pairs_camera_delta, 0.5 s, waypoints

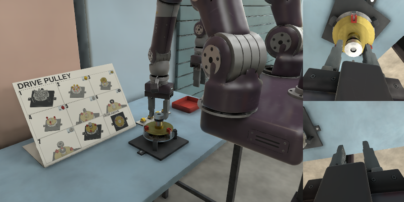R 209 -79 1051, 0 93 37, 68 -27 68, 40. L 28 50 914, 0 93 36, 92 14 -36, 46. Base. Camera 1344, 0 -93 -36

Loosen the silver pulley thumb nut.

R: position x=+0 y=+0 z=+0 | L: position x=+0 y=+0 z=+0 rotation rx=-0.1 ry=+39.3 rz=+14.8 grip=-42 | base forward=+0 left=+0 turn_left=+0.0
